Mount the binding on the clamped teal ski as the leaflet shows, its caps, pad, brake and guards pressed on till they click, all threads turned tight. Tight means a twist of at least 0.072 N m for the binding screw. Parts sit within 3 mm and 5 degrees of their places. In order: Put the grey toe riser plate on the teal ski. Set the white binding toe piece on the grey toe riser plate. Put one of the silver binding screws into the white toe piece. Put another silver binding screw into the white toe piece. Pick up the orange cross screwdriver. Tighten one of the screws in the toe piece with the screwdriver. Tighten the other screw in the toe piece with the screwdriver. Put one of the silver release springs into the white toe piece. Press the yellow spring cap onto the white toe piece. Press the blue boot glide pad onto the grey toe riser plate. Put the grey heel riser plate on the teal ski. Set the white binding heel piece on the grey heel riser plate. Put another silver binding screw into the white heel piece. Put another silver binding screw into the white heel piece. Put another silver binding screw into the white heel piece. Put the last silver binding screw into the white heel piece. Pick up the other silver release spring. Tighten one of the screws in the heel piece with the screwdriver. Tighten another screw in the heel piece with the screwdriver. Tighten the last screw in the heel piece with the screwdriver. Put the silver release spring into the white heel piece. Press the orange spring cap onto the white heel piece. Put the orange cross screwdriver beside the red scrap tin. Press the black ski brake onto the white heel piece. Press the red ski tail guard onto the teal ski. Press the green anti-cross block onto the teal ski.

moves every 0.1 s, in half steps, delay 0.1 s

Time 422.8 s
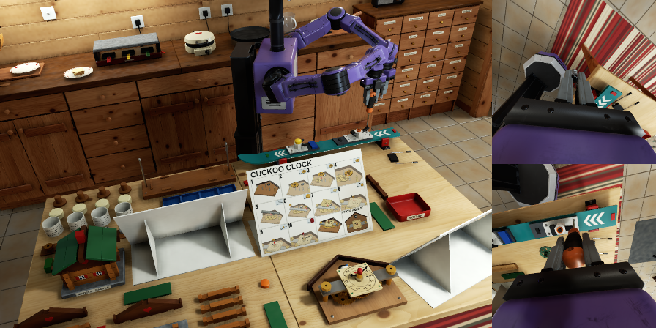C535 R624716669500600504598499519033e574659602 L653731723500600500558500418012e607656787

R503508500500558500500e491506488
R503508500500554500500e493508490
R504508498500558500500
R504508498500586500500
R503508500500618500500
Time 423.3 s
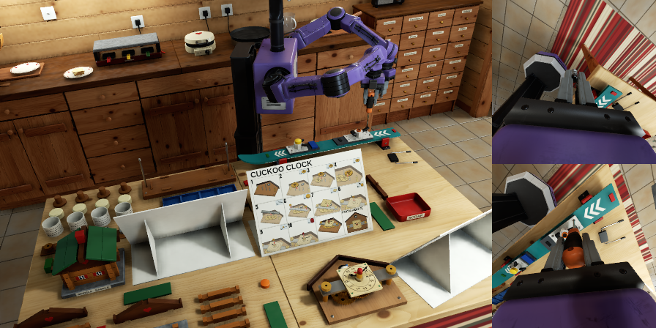C535 R623716669502600504597499477033e574660601 L653731723500600500558500418012e607656787

R503508500500642500500
R503508500500652500500
R504508501500656500500
R504508501500658500500
R504508501499658502500e506514499
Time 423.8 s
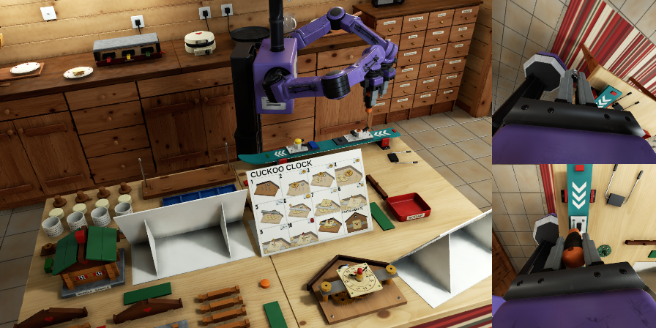C535 R623716669504600501532500405033e574662601 L653731723500600500558500418012e607656787

R504508501500658500500
R504508501500658500500
R504508501500658500500
R506508499500658500500
R506508499500658500500
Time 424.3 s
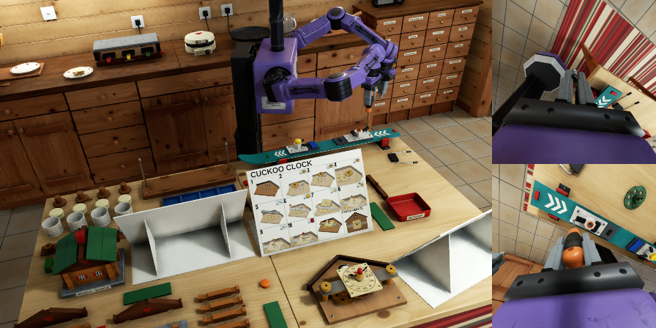C535 R623716670502600497429500430033e577665602 L653731723500600500558500418012e607656787

R506508499499658502500
R506508499499658502500
R506506499499658502500
R506502499500650500500
R504496498500608500500
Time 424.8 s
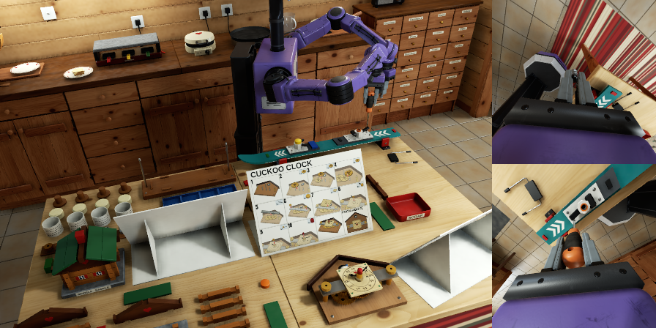C535 R624716670498600497410499543033e579670603 L653731723500600500558500418012e607656787

R504490498500550500500
R503490500500472500500
R502494501500408500500
R502500501500368500500
R502502501500352500500e488476493
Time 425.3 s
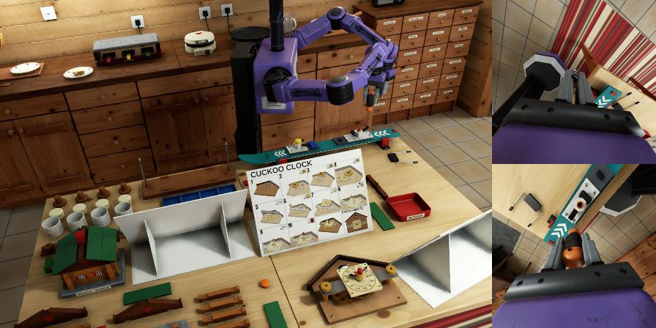C535 R624714670498600497407499536033e579669603 L653731723500600500558500418012e607656787

R501502498500346500500
R501502498500344500500
R501502498500344500500
R501502498500344500500
R503502500500344500500
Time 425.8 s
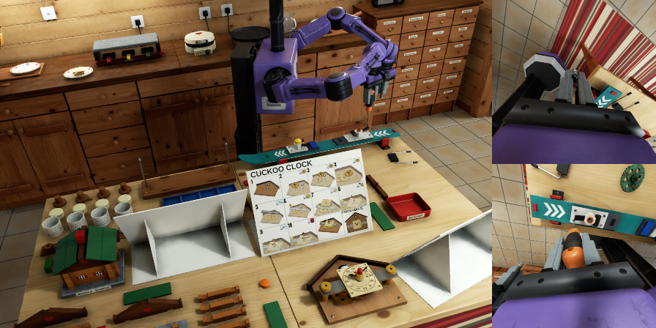C535 R623714669502600497425499433033e577665603 L653731723500600500558500418012e607656787

R504502498500344500500
R504502498500344500500
R504502498502344501500
R504502498502344501500
R504502498502344501500e486490489
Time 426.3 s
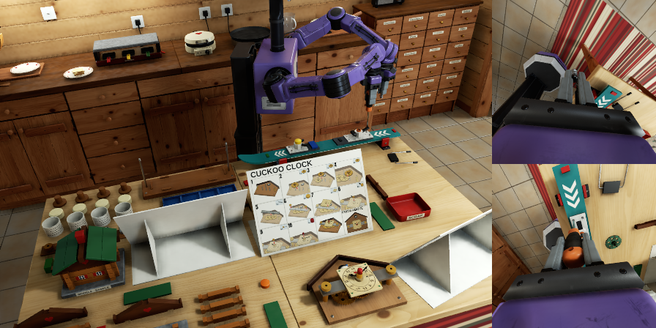C535 R623714669504600500527499404033e575661601 L653731723500600500558500418012e607656787

R506500499501344498500
R504502501501344498500
R504502501500344500500
R503502500500344500500
R504500501500344500500
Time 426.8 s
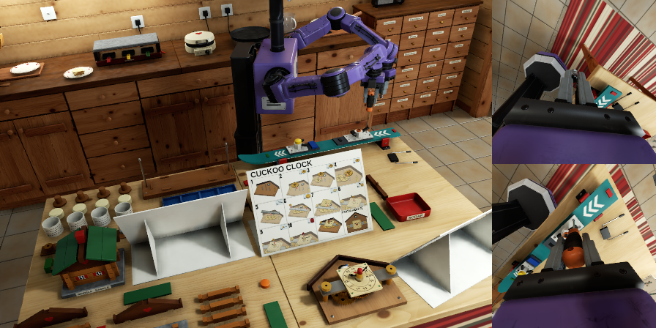C535 R624714669501600504600499493033e574659601 L653731723500600500558500418012e607656787

R504502501502344501500
R504502501500344500500
R504502501500352500500
R504502501500392500500
hold
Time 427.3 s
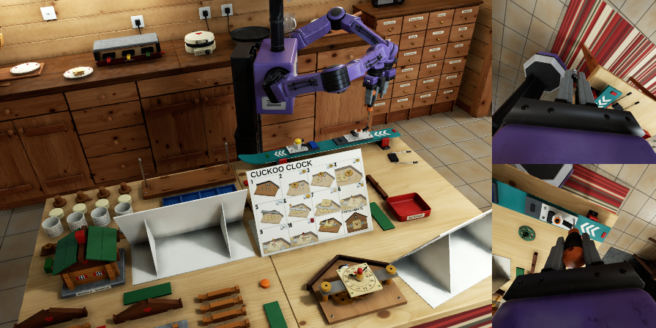C535 R624714669498600503562499579033e574657603 L653731723500600500558500418012e607656787

hold
hold
R503502500500498500500
hold
R503502500
R503504500
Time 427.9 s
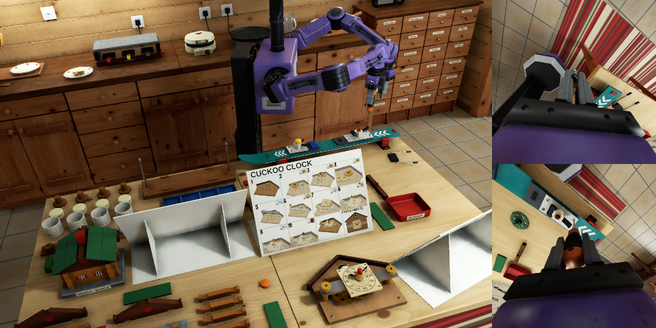C535 R624714669497600502547499588033e574656604 L653731723500600500558500418012e607656787

R503506500
R503510500
R503516500
R503516500500526500500
R503512500500574500500e492512484
R503508500500618500500
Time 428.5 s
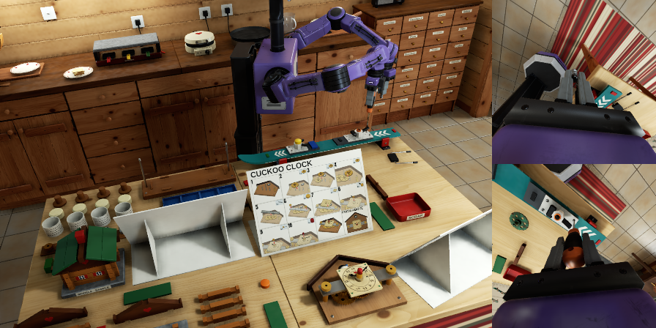C535 R624716669497600503550499587033e575657603 L653731723500600500558500418012e607656787

R504508498500644500500
R504508498502652501500
R504508498502656501500
R503508500500656500500
R503508500500658500500
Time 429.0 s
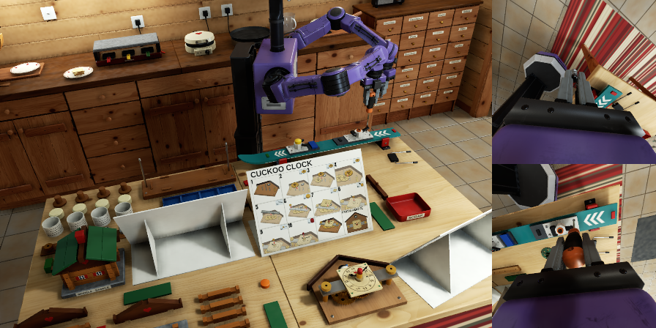C535 R624716669500600504599499510033e574660601 L653731723500600500558500418012e607656787

R503508500500658500500e494510488
R503508500500658500500e497514490
R503508500500658500500
R504508501500658500500
R504508501500658500500
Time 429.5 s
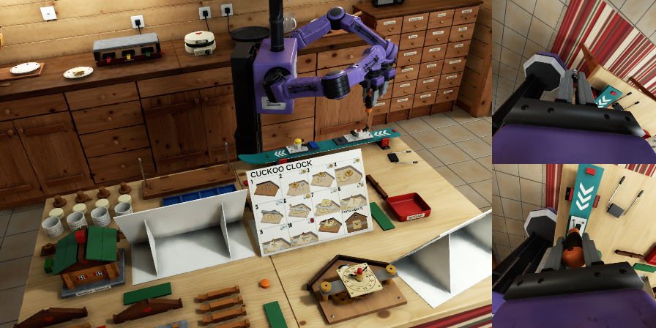C535 R623716669504600502553500415033e574662600 L653731723500600500558500418012e607656787

R504508501500658500500
R504508501500658500500
R504508501500658500500
R504508501500658500500
R506508499499658502500e507520500
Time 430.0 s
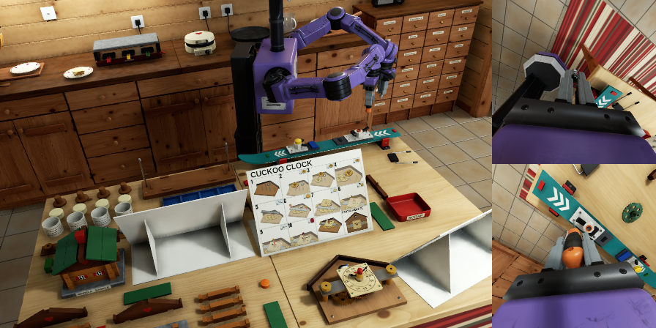C535 R623716670503600498447500415033e576665602 L653731723500600500558500418012e607656787

R506508499499658502500
R506508499499658502500
R506508499499658502500
R506504499499658502500
R506498499499630502500
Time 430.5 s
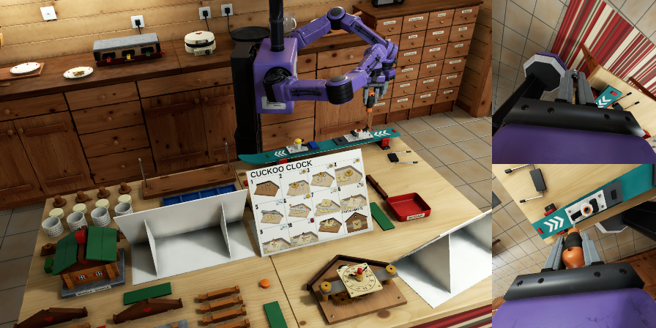C535 R624716670499600497401499511033e579669603 L653731723500600500558500418012e607656787

R504492498500582500500
R503490500500512500500
R500494500500438500500
R502498501500384500500
R502500501500356500500
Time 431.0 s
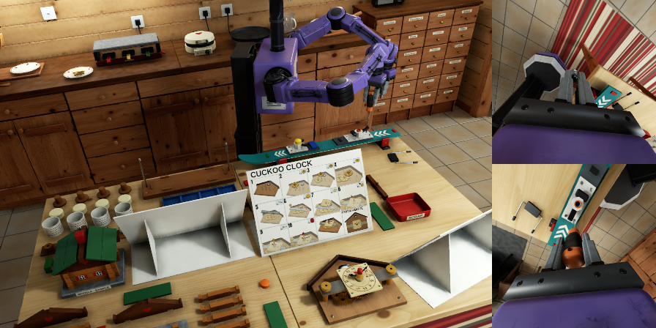C535 R624715669497600497415499553033e579670603 L653731723500600500558500418012e607656787

R503502500500348500500
R501502498500346500500
R501502498500346500500
R501502498500344500500e482482487
R503502500500344500500
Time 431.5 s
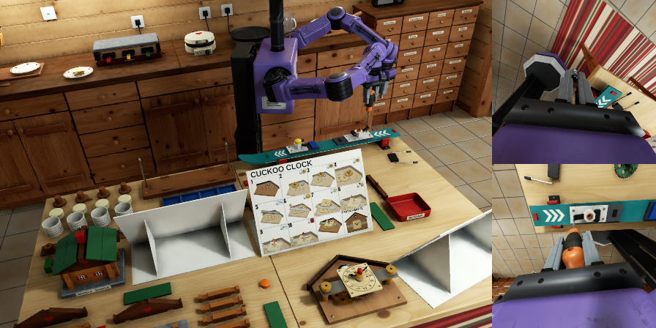C535 R623715669501600496413499452033e577665603 L653731723500600500558500418012e607656787

R503502500500344500500
R504500498500344500500
R504500498502344501500
R504502498502344501500
R503502500502344501500
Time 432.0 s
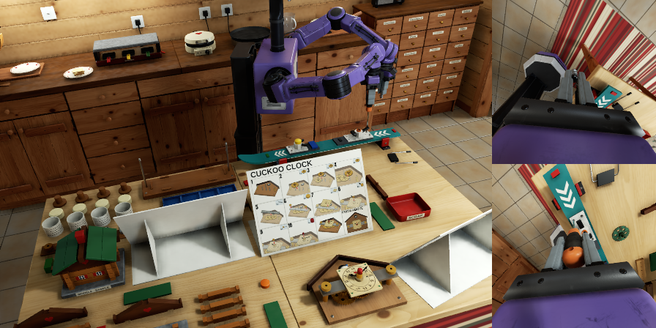C535 R623714669504600499505499400033e575662601 L653731723500600500558500418012e607656787

R503502500500344500500
R506502499501344498500
R506502499500344500500
R506502499502344501500e492490497
R504502501502344501500
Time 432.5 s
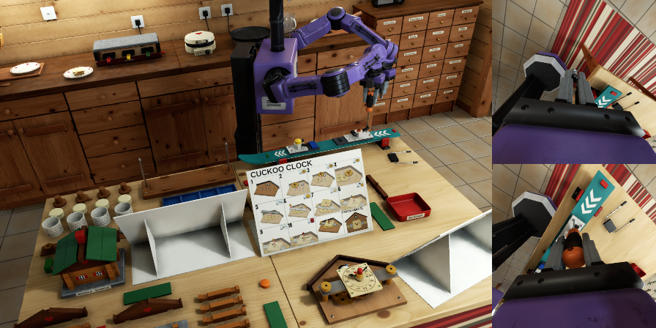C535 R624715669502600503592499461033e574660601 L653731723500600500558500418012e607656787

R504502501502344501500
R504502501500344500500
R504502501500344500500
R504502501500370500500
R504502501500416500500
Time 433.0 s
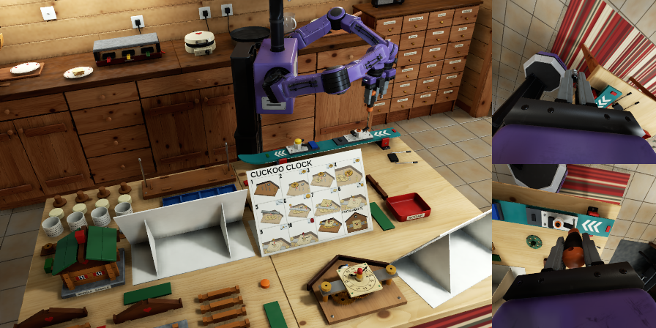C535 R624714669498600503568499573033e574657603 L653731723500600500558500418012e607656787

hold
R503502500
hold
hold
R503504500
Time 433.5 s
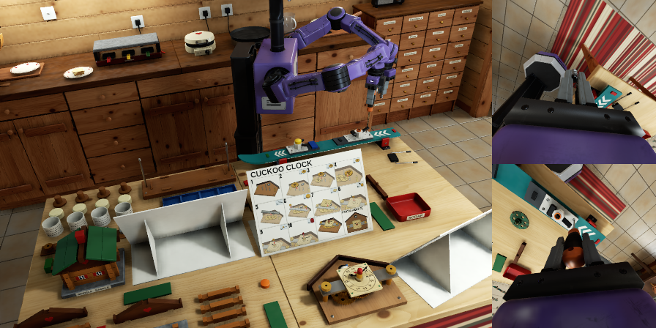C535 R624714669497600502547499588033e575656604 L653731723500600500558500418012e607656787

R502508501
R502514501
R503516500500508500500
R503514500500550500500
R502510497500598500500
R502508497500634500500e488514479
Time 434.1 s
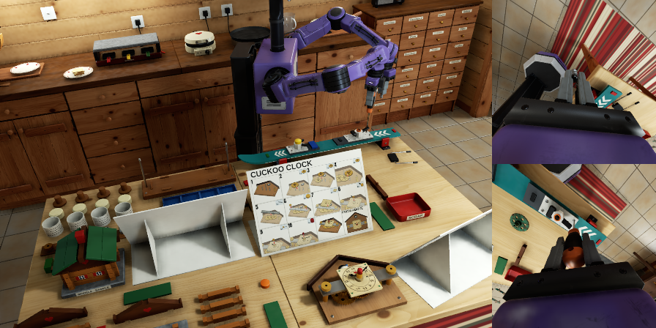C535 R624716669497600503553499585033e575657603 L653731723500600500558500418012e607656787

R502508497500650500500
R504508498502656501500
R503508500502658501500
R503508500500658500500
R503508500500658500500
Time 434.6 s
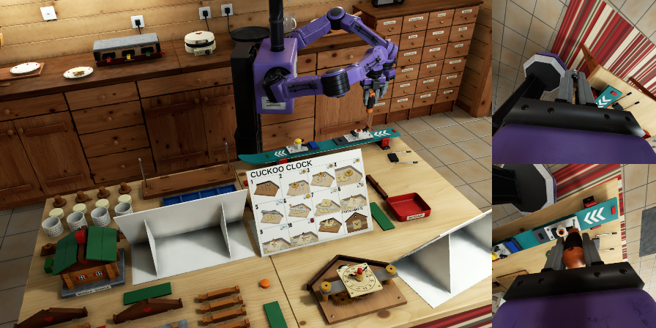C535 R623716669501600504599499488033e574661601 L653731723500600500558500418012e607656787

R503508500500658500500
R503508500500658500500
R504508501500656500500e501512496
R504508501500658500500
R504508501500658500500
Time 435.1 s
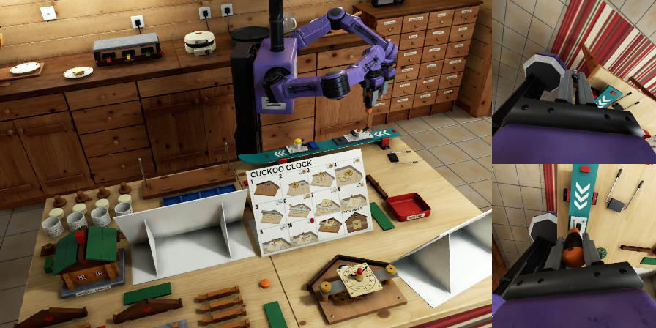C535 R623716669504600501543499410033e574662600 L653731723500600500558500418012e607656787

R504508501500658500500
R504508501500658500500
R506508499500658500500
R506508499500658500500
R506508499500658500500e507522500
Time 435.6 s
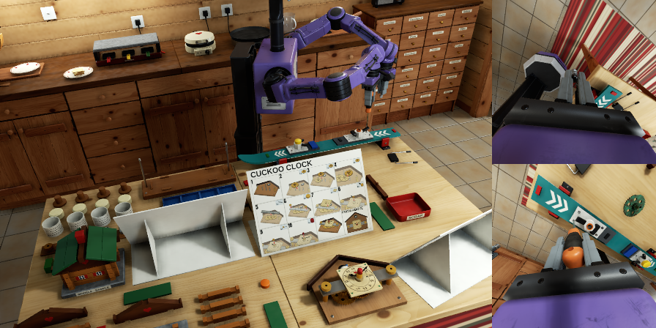C535 R623716670503600497437500422033e577665602 L653731723500600500558500418012e607656787

R506508499499658502500
R506508499499658502500
R506506499499658502500
R506502499500650500500
R504496498500608500500
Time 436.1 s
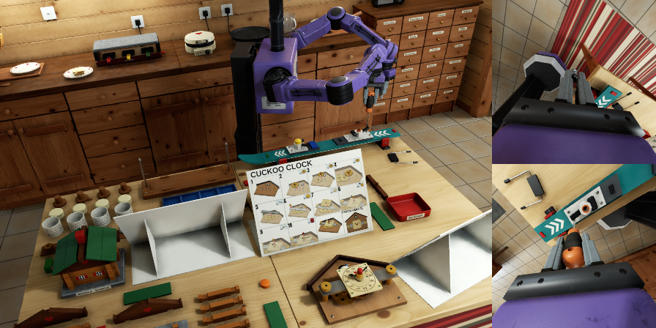C535 R624716670499600496403499522033e579670603 L653731723500600500558500418012e607656787

R504490498500550500500
R503490500500472500500
R502494501500408500500
R502500501500368500500
R502502501500352500500
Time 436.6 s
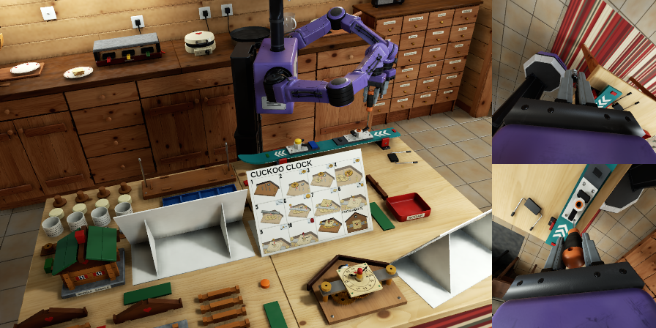C535 R624715670498600497411499545033e579670603 L653731723500600500558500418012e607656787

R503502500500346500500
R501502498500344500500
R501502498500344500500
R501502498500344500500
R503502500500344500500
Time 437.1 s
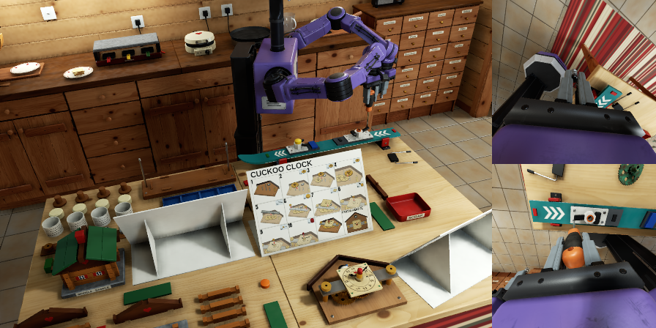C535 R623715669502600497426499433033e577664602 L653731723500600500558500418012e607656787

R504502498500344500500e480488483
R504502498500344500500
R504502498500344500500
R504500498500344500500
R503500500502344501500
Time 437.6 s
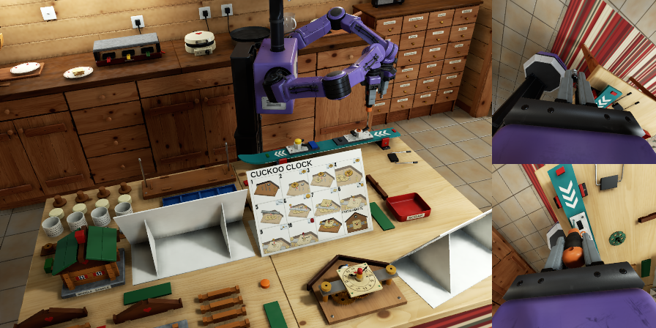C535 R623715669504600500517499401033e575662601 L653731723500600500558500418012e607656787

R503502500502344501500
R506502499502344501500
R506502499500344500500
R504502501500344500500
R504502501501344498500
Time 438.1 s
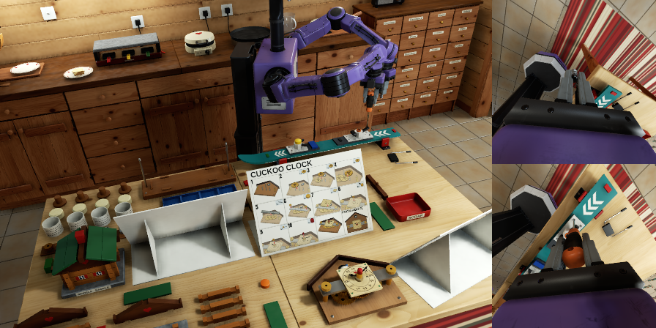C535 R624715669501600504596500472033e574660601 L653731723500600500558500418012e607656787

R504502501500344500500e494486501
R504502501502344501500
R504502501500352500500
R504502501500394500500
R503502500500440500500
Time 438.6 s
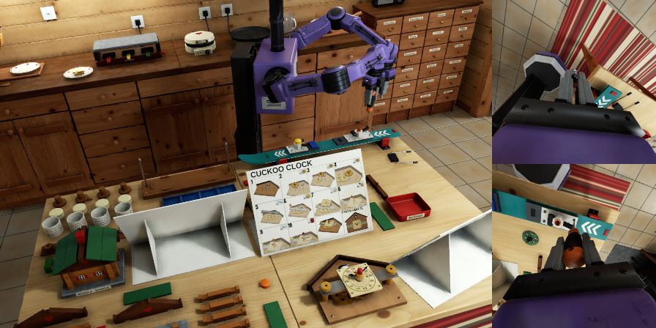C535 R624715669497600503561499579033e575657603 L653731723500600500558500418012e607656787

hold
R503502500
hold
hold
R502504501
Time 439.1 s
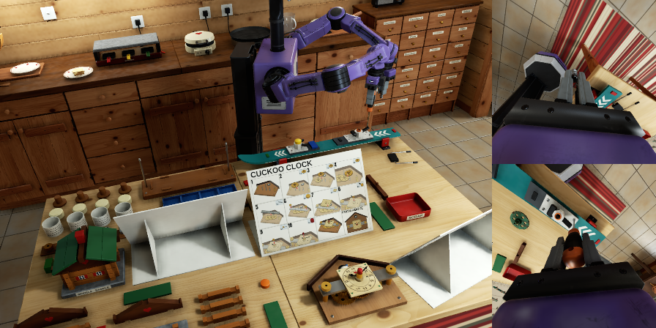C535 R624715669497600502547499588033e575657603 L653731723500600500558500418012e607656787

R502508501
R502514501
R503518500500508500500
R503514500500550500500
R504508498500598500500
R504508498502634501500
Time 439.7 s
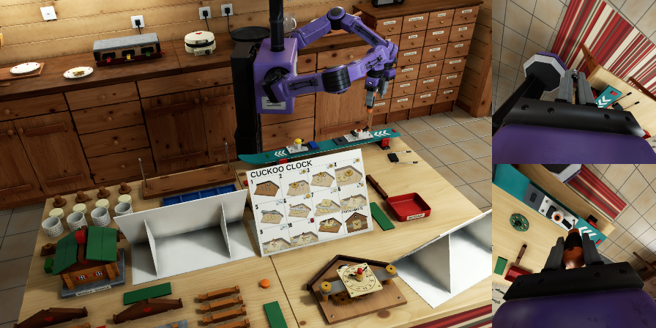C535 R624716669497600503553499585033e575658603 L653731723500600500558500418012e607656787

R504508498502650501500
R504508498502656501500e490518480
R503508500500656500500
R503508500500658500500
R503508500500658500500
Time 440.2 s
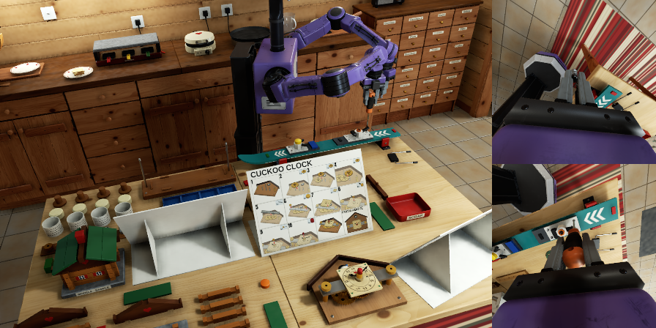C535 R623716669501600504599499488033e574661601 L653731723500600500558500418012e607656787

R503508500500658500500
R503508500500658500500
R504508501500658500500
R504508501500658500500
R504508501500658500500
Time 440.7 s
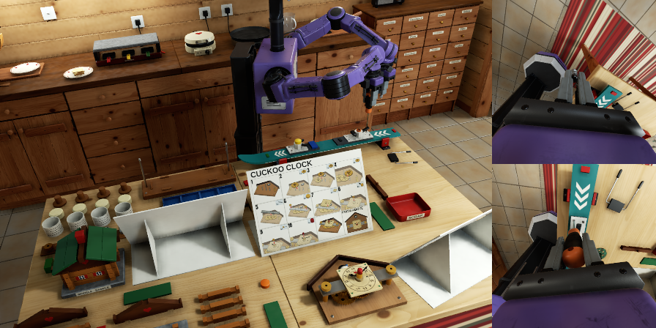C535 R623716669504600501543499410033e575662601 L653731723500600500558500418012e607656787

R504508501500658500500e506518499
R504508501500658500500e506518499
R506508499500658500500
R506508499500658500500
R506508499500658500500
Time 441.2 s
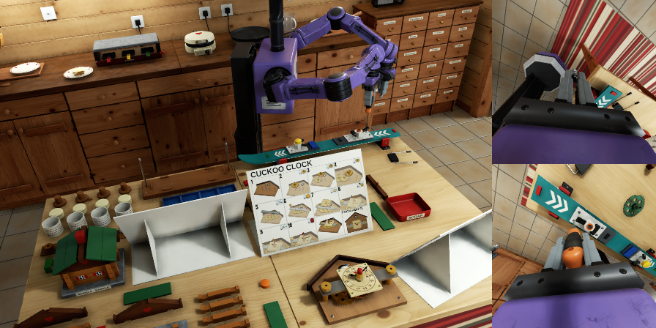C535 R623716670503600497437499422033e577666602 L653731723500600500558500418012e607656787

R506508499500658500500
R506508499500658500500
R506506499500658500500
R506502499500650500500
R506496499500608500500
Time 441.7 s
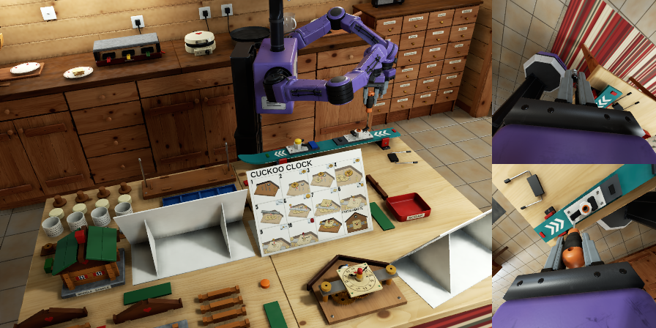C535 R624716670498600496406500533033e579671603 L653731723500600500558500418012e607656787

R504490498500552500500
R503490500500472500500
R503494500500408500500
R502500501500368500500
R502502501500352500500
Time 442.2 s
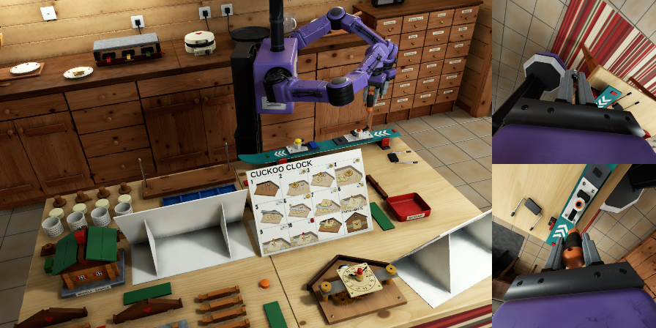C535 R624715670498600497411500545033e579670603 L653731723500600500558500418012e607656787

R501502498500346500500
R501502498500344500500e484480488
R501502498500344500500
R501502498500344500500
R504502498500344500500
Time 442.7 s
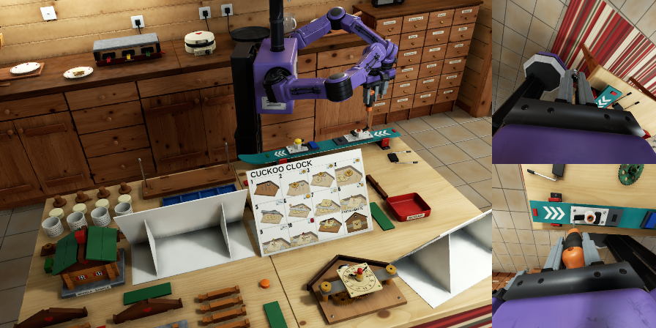C535 R623715670503600497426500433033e577665602 L653731723500600500558500418012e607656787

R504502498500344500500
R504502498500344500500
R503502500500344500500
R503502500500344500500
R503502500500344500500
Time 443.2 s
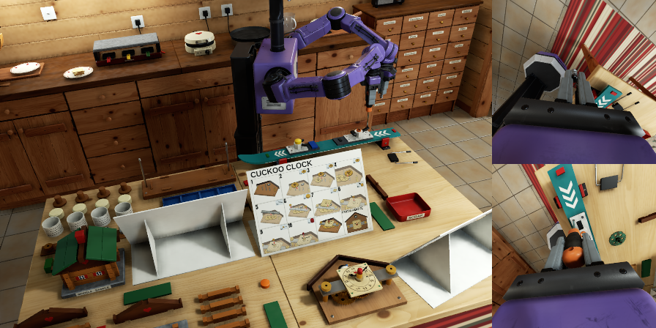C535 R623715669504600500516499401033e575662601 L653731723500600500558500418012e607656787

R504502498502344501500
R506500499502344501500e490492493
R506502499502344501500
R504502501500344500500
R504502501500344500500
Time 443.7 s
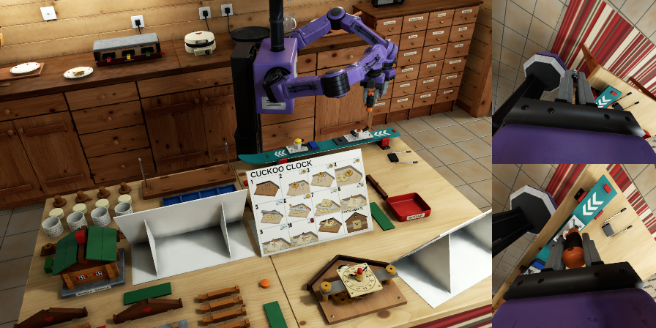C535 R624715669501600504598500482033e574660601 L653731723500600500558500418012e607656787

R504502501500344500500
R504502501500344500500
R504502501500352500500
R504502501500394500500
R504502501500440500500
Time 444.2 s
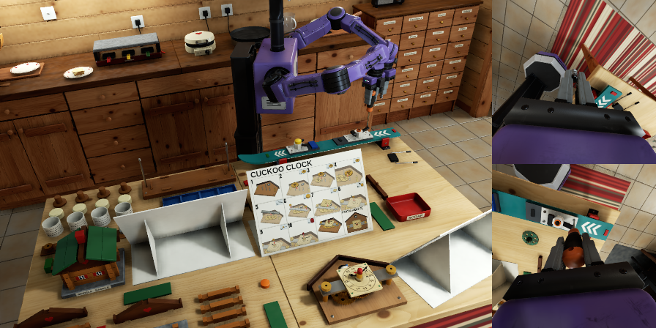C535 R624715669498600503568499573033e575658603 L653731723500600500558500418012e607656787

hold
hold
hold
hold
R501504498
R500508500
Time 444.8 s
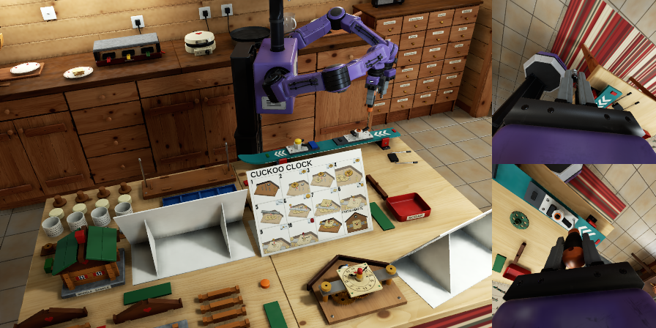C535 R624715669497600502547499588033e575657604 L653731723500600500558500418012e607656787

R500512500
R503516500502508501500
R503514500502548501500
R504510498502596501500
R504508498499630502500
